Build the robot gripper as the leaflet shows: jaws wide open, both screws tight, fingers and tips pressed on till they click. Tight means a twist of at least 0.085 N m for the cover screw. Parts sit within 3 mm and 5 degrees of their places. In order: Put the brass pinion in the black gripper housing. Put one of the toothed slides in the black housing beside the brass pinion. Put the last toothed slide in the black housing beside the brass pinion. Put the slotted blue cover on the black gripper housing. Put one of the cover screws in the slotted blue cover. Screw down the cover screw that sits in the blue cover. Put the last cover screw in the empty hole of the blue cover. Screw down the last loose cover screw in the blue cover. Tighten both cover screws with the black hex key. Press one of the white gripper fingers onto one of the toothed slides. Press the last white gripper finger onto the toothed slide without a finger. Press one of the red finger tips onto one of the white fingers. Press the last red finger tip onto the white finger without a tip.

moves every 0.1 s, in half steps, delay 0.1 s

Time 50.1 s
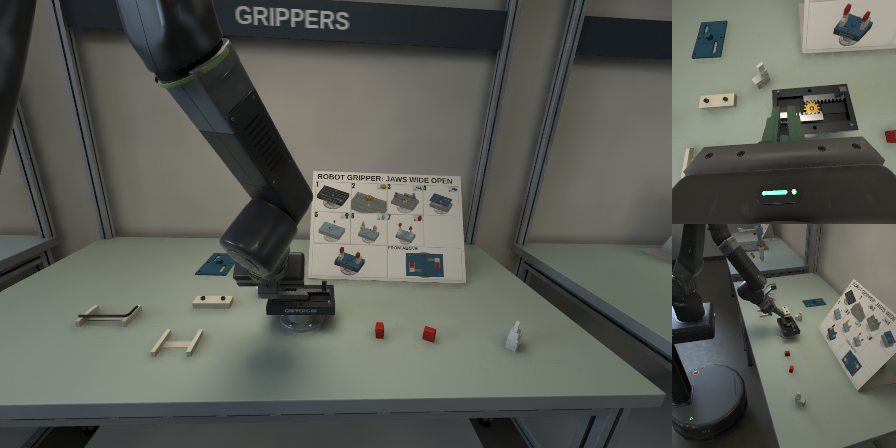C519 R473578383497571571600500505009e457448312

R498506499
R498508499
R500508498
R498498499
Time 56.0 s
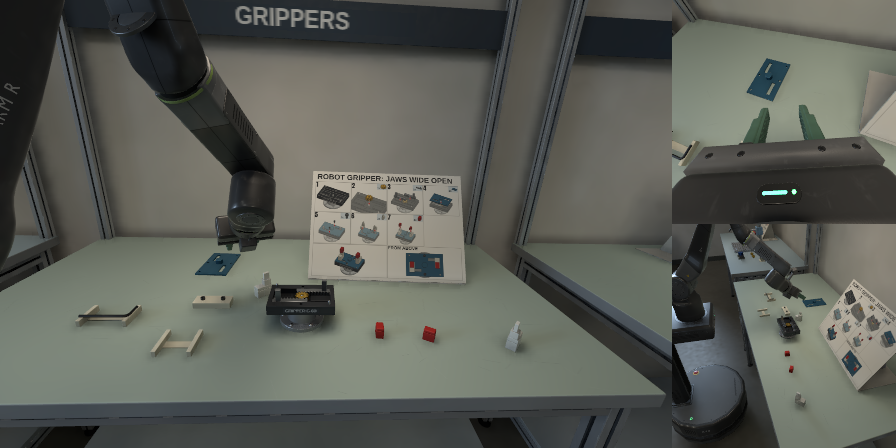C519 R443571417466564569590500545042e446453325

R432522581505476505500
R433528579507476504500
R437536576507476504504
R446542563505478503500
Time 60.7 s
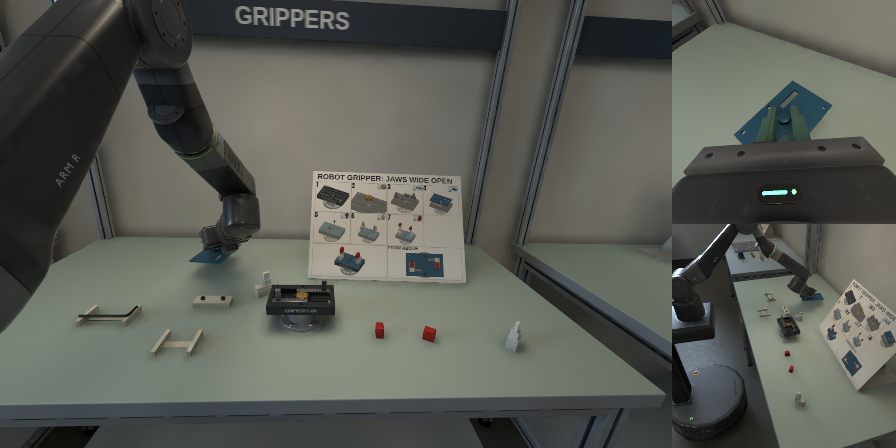C519 R420581440450559564579501561019e439473349

R538434437493536498500
R542444438496536499500
R546452439498538499500
R549460440498538499500
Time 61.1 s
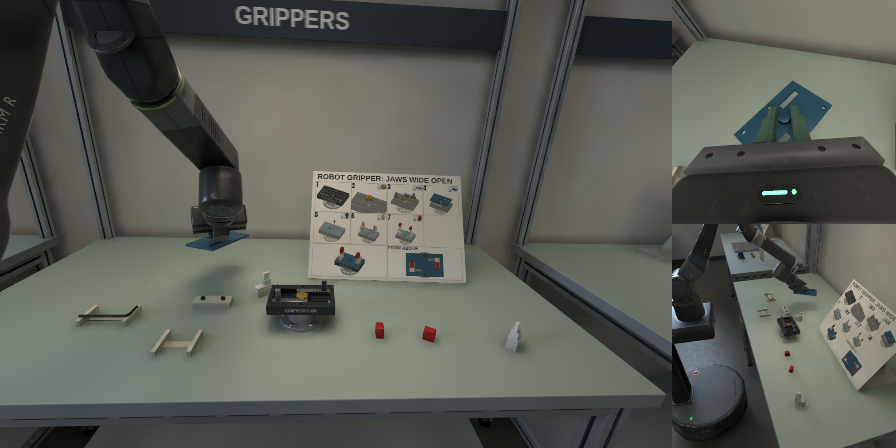C519 R429568427470562572593502537019e437456331

R549466440498538500500
R551470442498538500500
R552476445500538500500
R549482450500536500500
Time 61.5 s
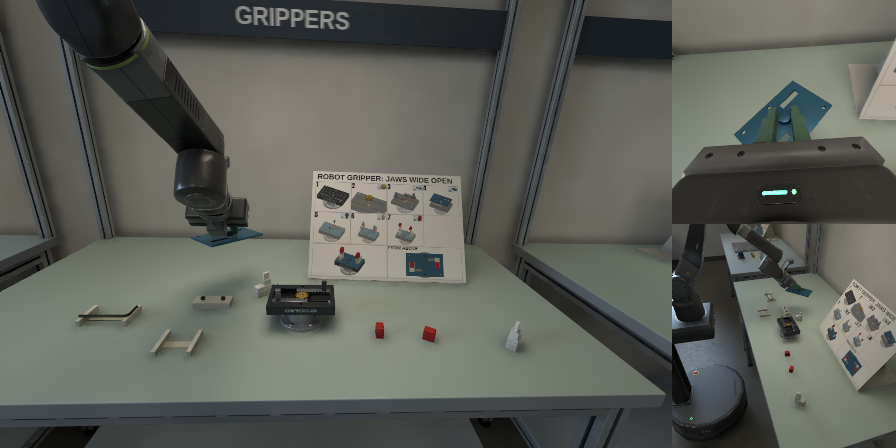C519 R440560414491563577600503509019e435447317

R538488463500528500500
R523492476501518498500
R516498483501512498500
R514498484500510500500
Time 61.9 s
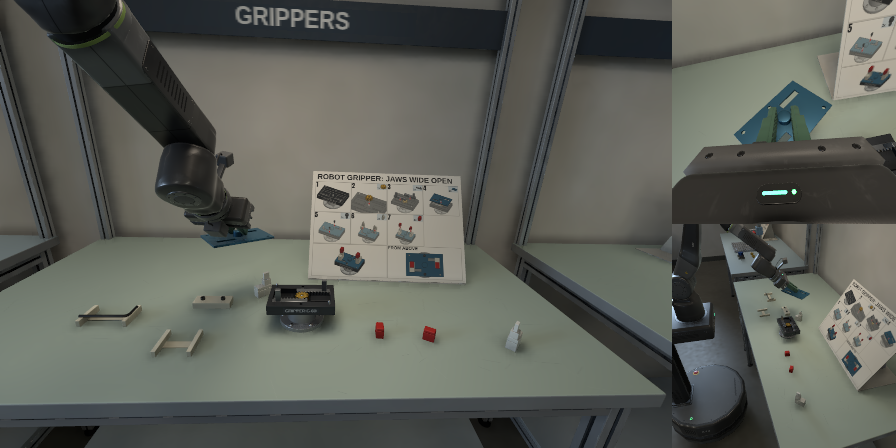C519 R447558407506563578600502491019e435443310

R517502479498512500500
R517502477500512500500e489496497
R522494482504516499500e482496494
R535490475506526499500
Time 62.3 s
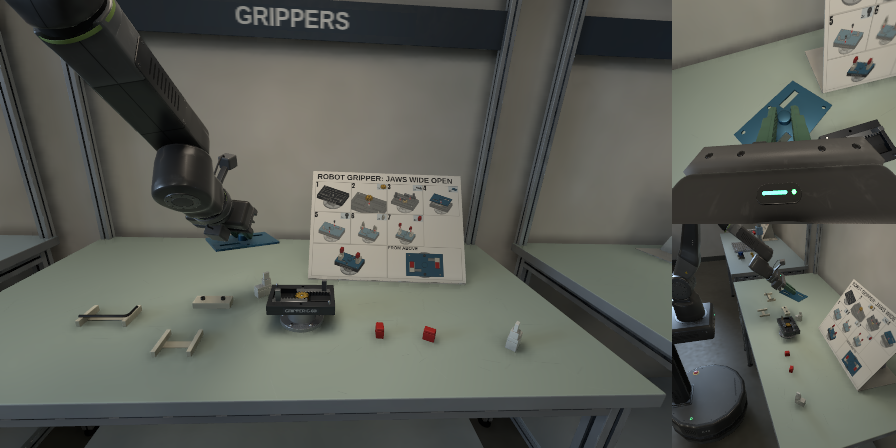C519 R451559404512563576599502483019e434442308

R548498463506534499500
R556506459504538499500
R555514465503538497500
R555526472503538495500
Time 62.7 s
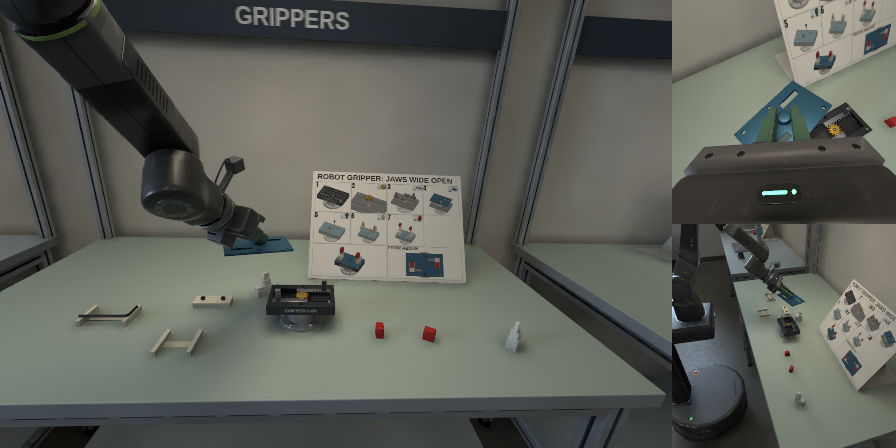C519 R462559396533560573590502457019e433442306

R549538483503536495500
R539550498503532495500
R527550510501524496500
R515538511499514496500
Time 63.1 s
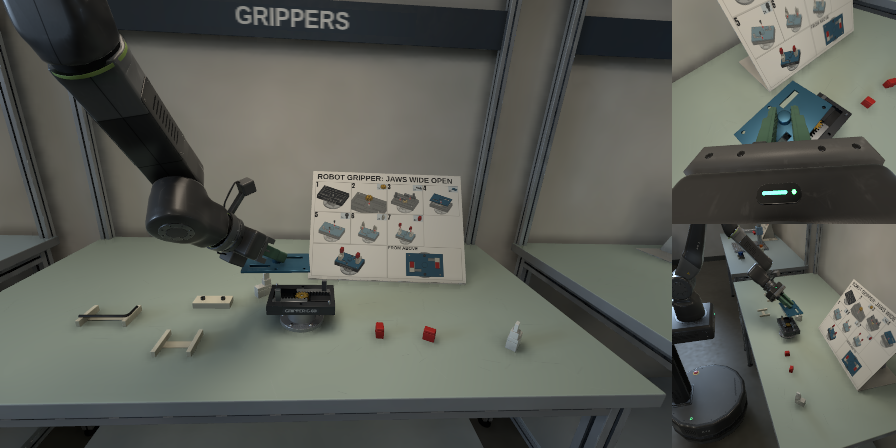C519 R472568394552557563577501436019e434447317

R506520507500506498500
R500508502
R500502502
R500500500500502500500
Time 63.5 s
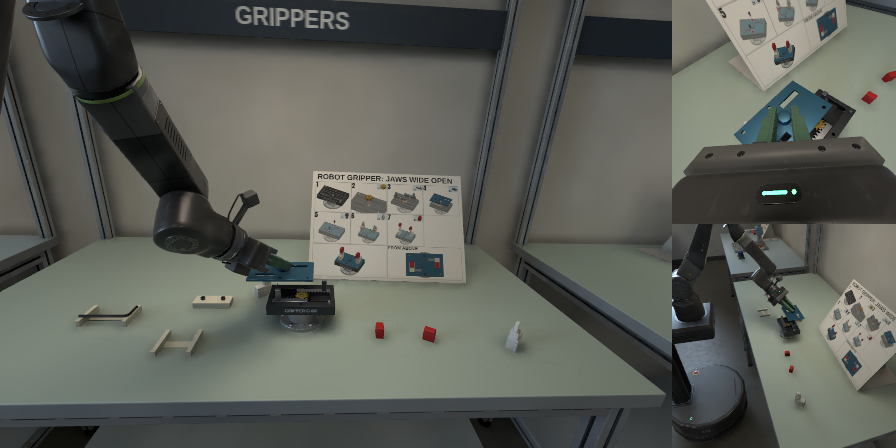C519 R474573396556557561574499433019e434452325

hold
hold
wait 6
R513498486
R527500475
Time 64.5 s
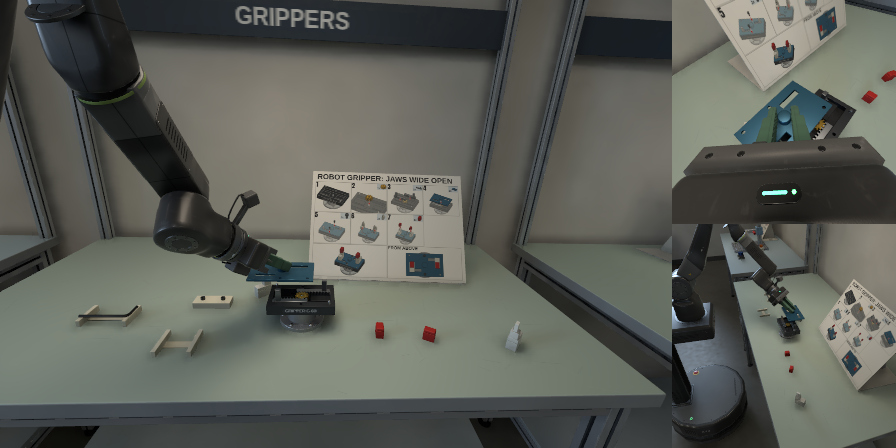C519 R474573396556557560573499432019e434452325

R541500465502498500500
R546502461
R537500468
R524500480
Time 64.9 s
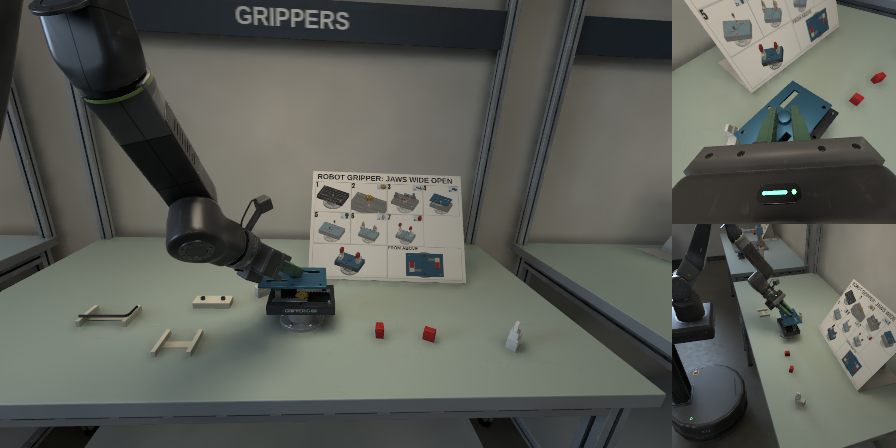C519 R482574390555557561574500433019e438451324

R512498489
R503498495
hold
hold
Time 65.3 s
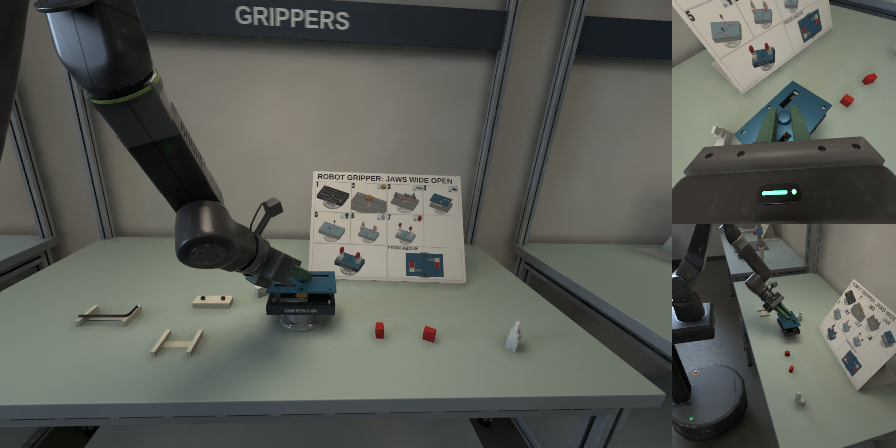C519 R486574387556557561574500432019e440451324

hold
R500500498
R500504498
R500506498
R498508499
R498510499
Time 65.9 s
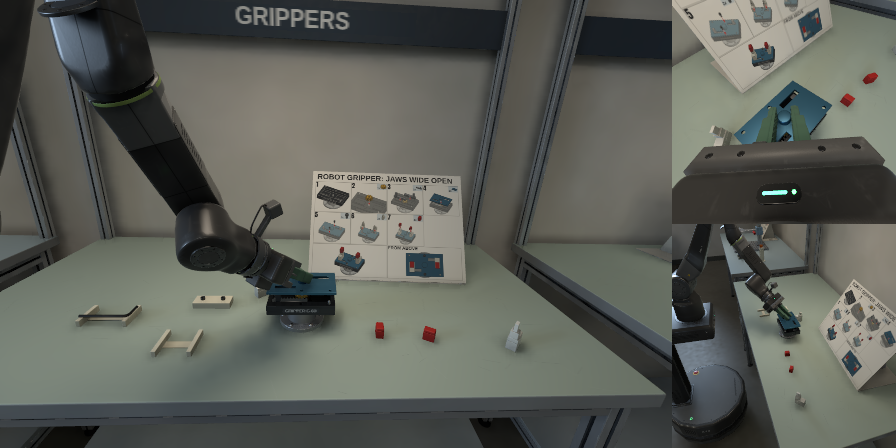C519 R486575387556557561574500432019e440452325

R500508498
R499508496
R499508496
R500508498
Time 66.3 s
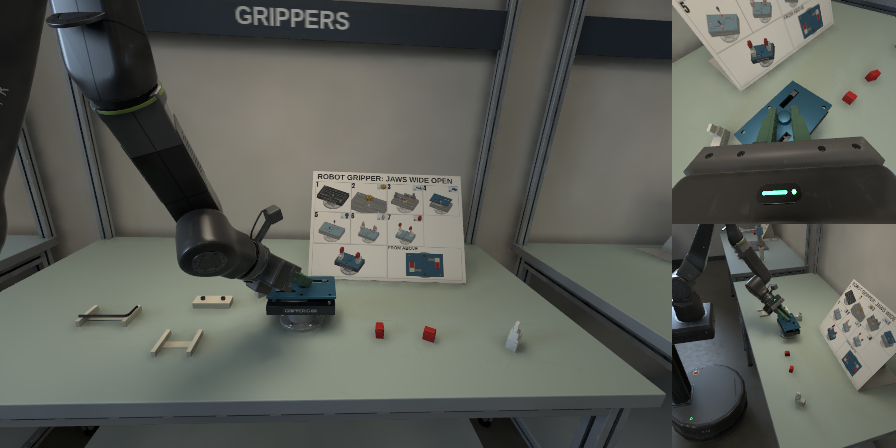C519 R486577387556557561574500433019e440454327

R500508498
R500508498
R500508498
R500510498
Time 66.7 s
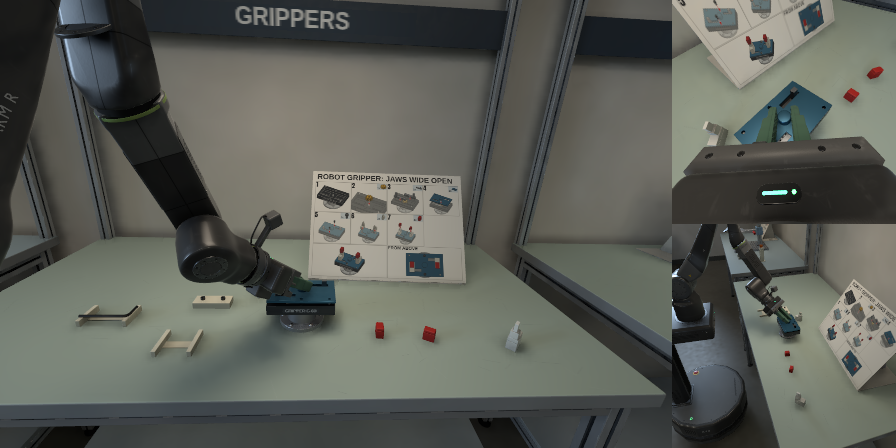C519 R486579387556557561574500433019e440455330

R500506498
hold
hold
R500498498
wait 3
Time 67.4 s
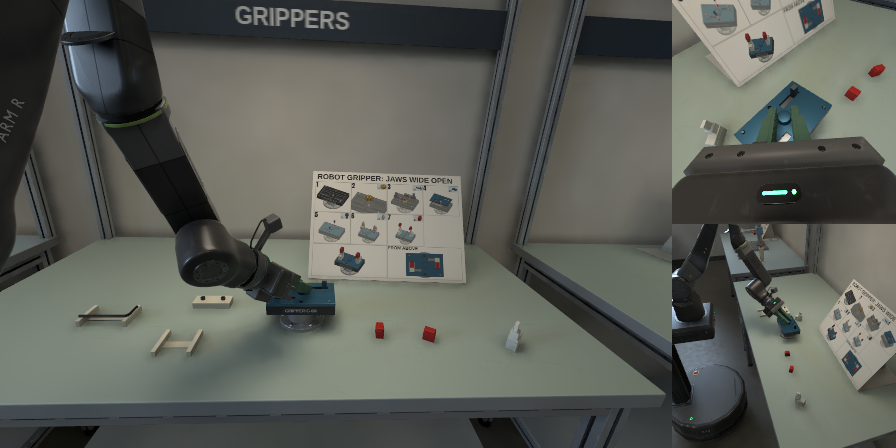C519 R485581387556556561574500432019e440456331

R500498498500500500514
R500498498500500500511
hold
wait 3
R500494498500500500505
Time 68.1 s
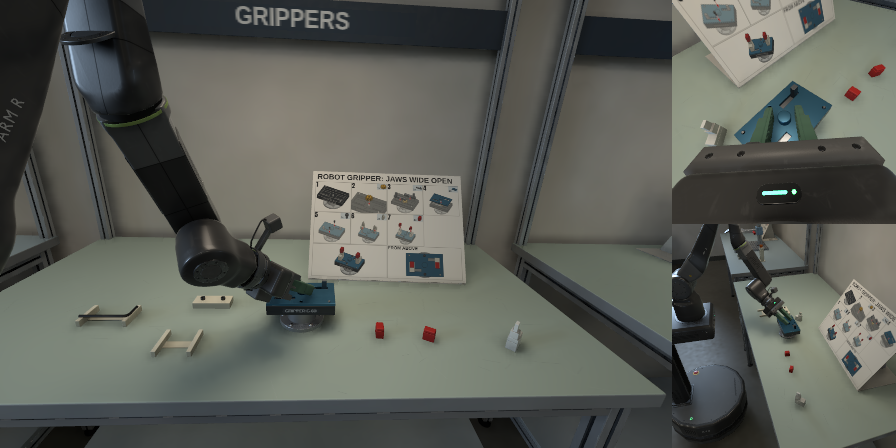C519 R486581387556557561574500432030e440456331

R499480496
R497470495500500500514
R496472493
R497482495
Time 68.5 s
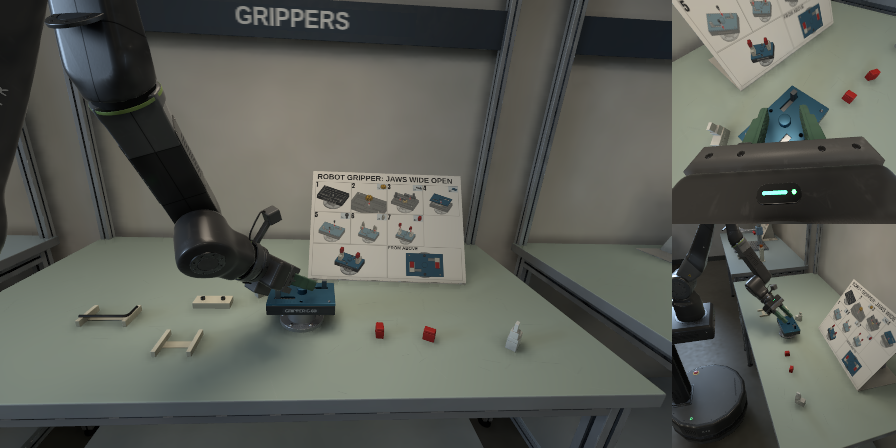C519 R485576387556557561574500432044e439454327

R497490497
hold
R500496498
hold
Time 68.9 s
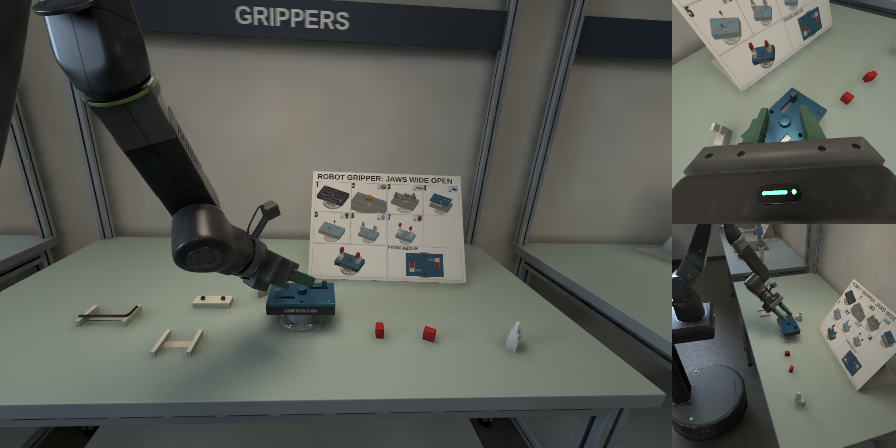C519 R485575386556557561574500432044e439452324

R500498498
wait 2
R496490499500494502500
R490482502500488506503
R477476506498480509500
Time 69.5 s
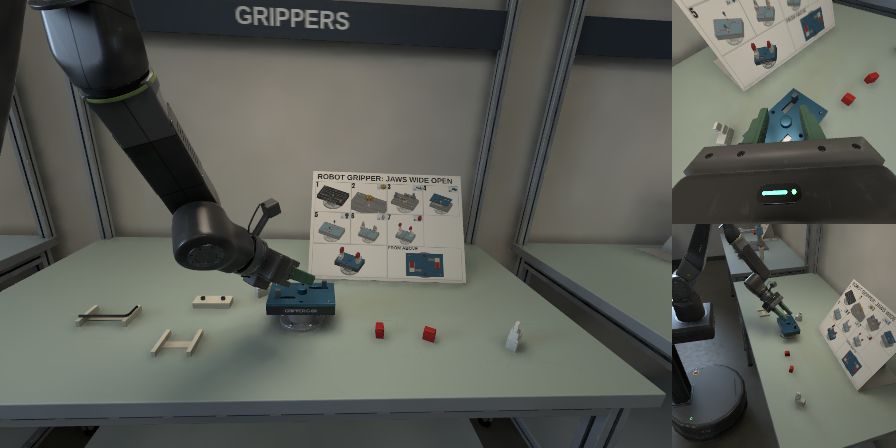C519 R484573387553557562576501435044e439451323

R463476509496472509496
R453482510492468510500
R449488511490468511491
R448492513488466509500
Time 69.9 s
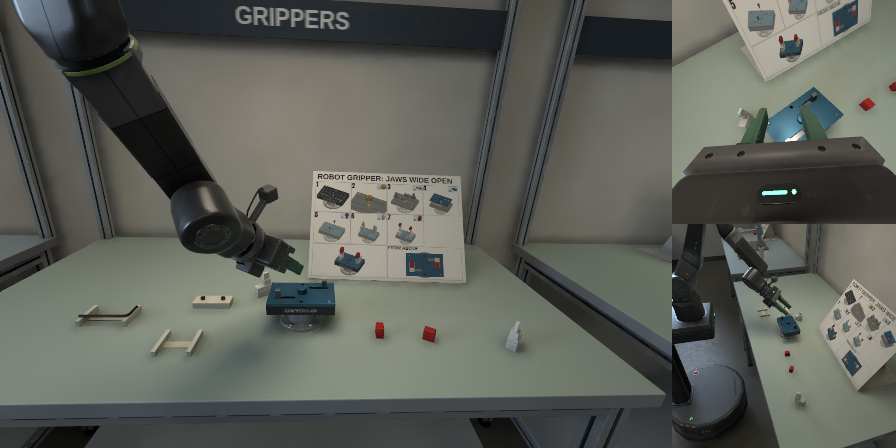C519 R476569389535564569588504452047e438446315

R445494512488466509500
R445498512487468507500
R445500510485468506500
R445502510483468504500
